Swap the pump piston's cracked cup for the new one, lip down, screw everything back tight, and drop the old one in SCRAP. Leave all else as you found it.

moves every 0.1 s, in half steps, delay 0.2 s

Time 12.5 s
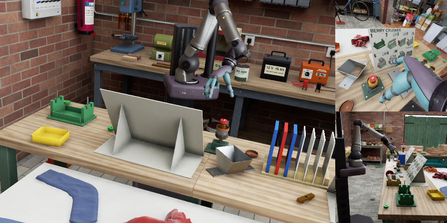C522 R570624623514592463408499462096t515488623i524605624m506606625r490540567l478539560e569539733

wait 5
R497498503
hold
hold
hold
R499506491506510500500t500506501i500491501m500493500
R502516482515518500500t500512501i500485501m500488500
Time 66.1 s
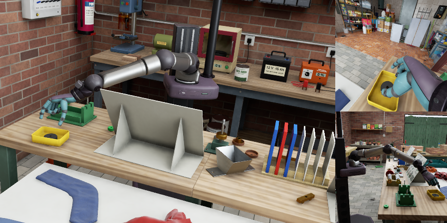C522 R392658602475585454403482518047t515504625i515589625m506543574r490540565l478539559e506600667

R567396509518460502500
R599422513518460504500
R620444513518462504500
R630460514518464504500
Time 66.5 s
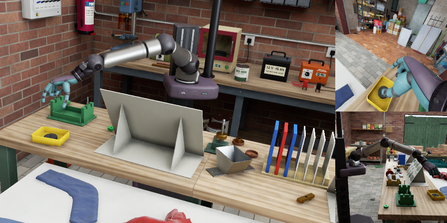C522 R397639603483589458402480497047t515504625i515589625m506544574r490540566l479539559e505582675

R634466515518464502500
R632466515516464501500
R631466517516464501500
R631466517516464501500
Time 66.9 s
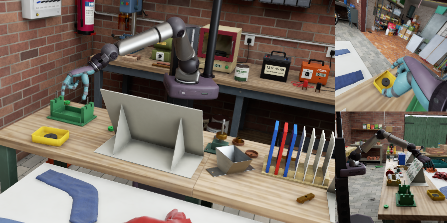C522 R418631605489593465406479474047t515504625i515589625m506544574r490540566l479539559e516564684

R632466515518464502500
R632466515518464502500
R632468515518464502500
R632470515516464501500
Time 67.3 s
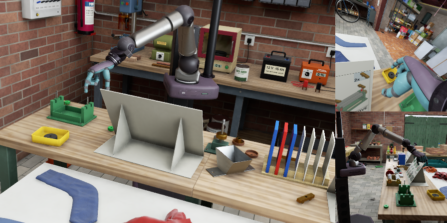C522 R440626607495596472414482453047t515504625i515589625m506544574r490540566l479539559e526551694

R632472513516464501500
R633476511516464501500
R635482510518464502500
R636486508518464502500
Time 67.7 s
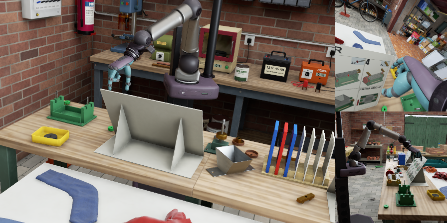C522 R463621610499598481426487434047t515504625i515589625m506544574r490540566l479539559e534544705

R636490508518462502500
R635494505518462502500
R635498505516462503500
R635504503510462507500
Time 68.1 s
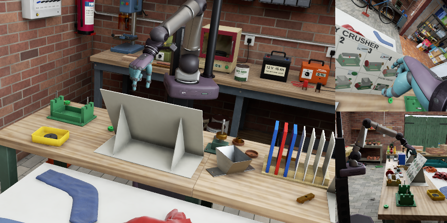C522 R486618611500600492442493419047t515504625i515589625m506544574r490540566l479539559e540540713

R637508504504462514500
R638512502498462518500
R639516500495462522500
R637520499495462522500
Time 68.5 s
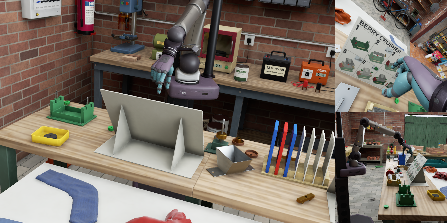C522 R509619612496600499462497408047t515504625i515589625m506544574r490540566l479539559e544538719

R637526497495462522500
R635530497495462522500
R633534496495462522500
R632538496495462522500
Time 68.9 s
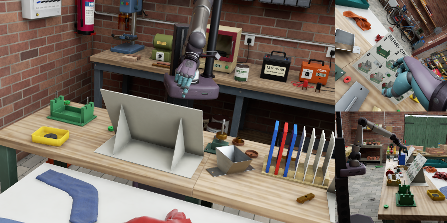C522 R532622611484599494484492402047t515504625i515589625m506544574r490540566l479539559e549537723

R630540493493462521500
R630544493493462521500
R630544493493464521500
R628544493495464522500
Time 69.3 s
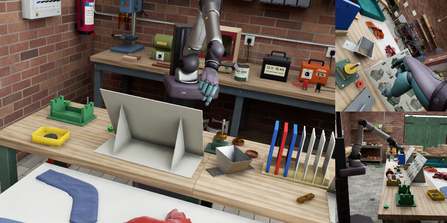C522 R555628610473595487508488401047t515504625i515589625m506544574r490540566l479539559e557538721

R626544492495464522500
R626546492495462522500
R626548492496462520500
R626548492494462519500
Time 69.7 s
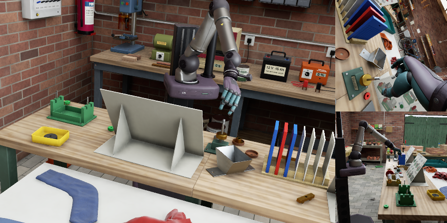C522 R577636608465591477531488406047t515504625i515589625m506544574r490540566l479539559e570543718

R620552492493462521500
R604568495493460523500
R585586498495460523500
R554604501495462522500
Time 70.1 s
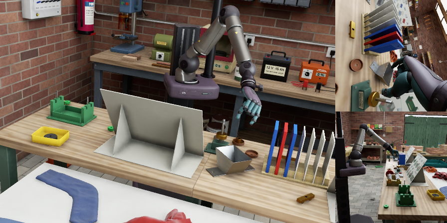C522 R599644606460585466552491415047t515504625i515589625m506544574r490540566l479539559e584551716

R529612501496464520500
R510598503495470515500
R501574504496478511500e586602521
R497542503e553568517
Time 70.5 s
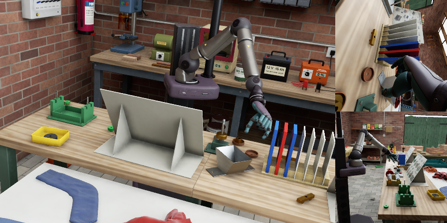C522 R610661605458579455571497429047t515504625i515589625m506544574r490540566l479539559e601565715

R497518501499494504500e525534508
R497504501e508512501
Re502502501
hold
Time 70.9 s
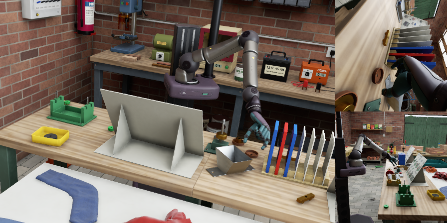C522 R611670605459576449577500437047t515504625i515589625m506544574r490540566l479539559e612578718

hold
hold
hold
R494498500
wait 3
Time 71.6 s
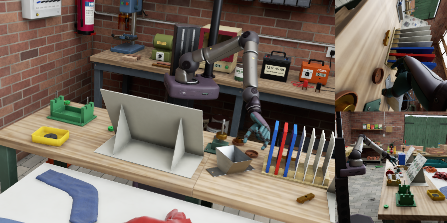C522 R611671605459576449578500437047t515504625i515589625m506544574r490540566l479539559e613578718

R497514501
R498528499
R498538499
R498540499
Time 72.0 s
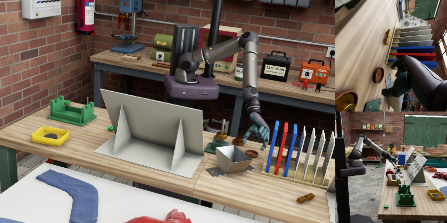C522 R610672604459576449578500437047t515504625i515589625m506544574r490540566l479539559e613579718

R496538499
R497534501
R497522501
hold
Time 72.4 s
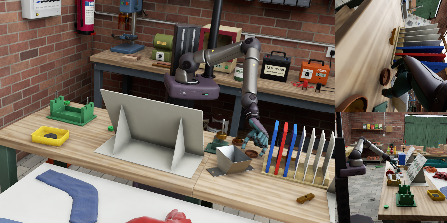C522 R610679604459576449578500437047t515504625i515589625m506544574r490540566l479539559e617586718

hold
hold
Rt500504500i500494500
Rt500510500i500488500
Rt500510500i500488500
